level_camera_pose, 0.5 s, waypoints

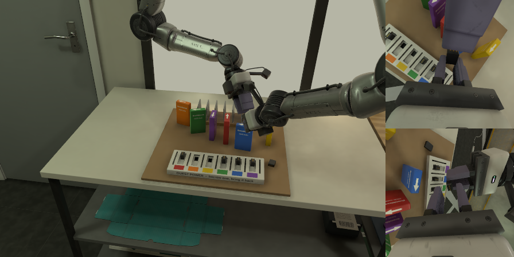R 161 500 898, 24 71 -67, 24 -71 -66, 29. L 176 537 853, -24 71 66, 94 0 34, 19. Base. Camera 692, -1 54 84, 100 1 0
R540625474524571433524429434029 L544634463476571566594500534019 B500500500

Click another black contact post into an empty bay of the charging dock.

R542629470 L544634463476571566594500534000
